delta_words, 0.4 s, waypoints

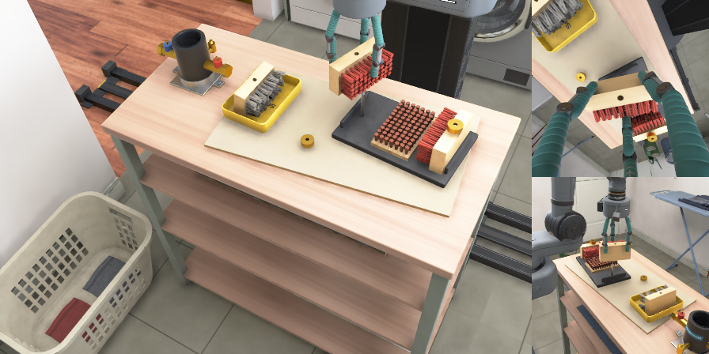R 112 777 915, 0 100 0, 37 0 93, 85. Base. Camera 961, -8 78 62, 99 10 0

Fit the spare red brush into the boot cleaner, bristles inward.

R right 17 down 11 near 10 ccw 15 close 8 B500500500
